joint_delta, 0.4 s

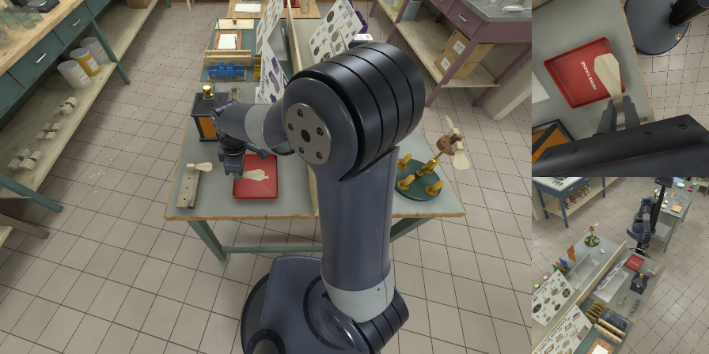R joints -48 33 89 1 57 128, 358 331 1025, 0 1 -100, -99 -17 0, 15. Torso joints 578. Base. Camera 9 170 1590, 53 11 -84, 21 -98 0

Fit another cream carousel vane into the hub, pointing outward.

R638418572495514384485 B500500500
